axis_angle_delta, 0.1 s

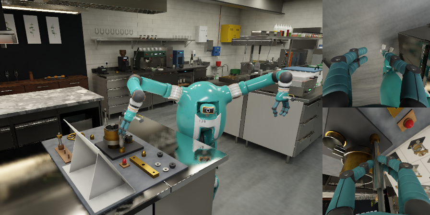R 409 -602 157, -3 -42 -91, 98 -18 5, 10, tips 0 -14 145, 12 11 144, -12 17 146. L 364 385 217, -1 0 -100, 27 -96 0, 40, tips 0 29 145, 12 -28 146, -12 -28 146. Base. Camera 1555 -508 658, -95 11 -30, 11 99 0

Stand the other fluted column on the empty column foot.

right position: 0.0 -0.1 -0.8; rotation: -0.83 0.49 -0.26 0.2; gripper: 0.0; thumb: 0.0 1.9 -0.9; index: 0.0 -0.7 -0.2; middle: 0.0 -2.2 -1.1
left position: 0.0 0.0 0.0; gripper: 4.0; thumb: 0.0 0.0 0.0; index: 0.0 0.0 0.0; middle: 0.0 0.0 0.0
base: 0.0 0.0 0.0
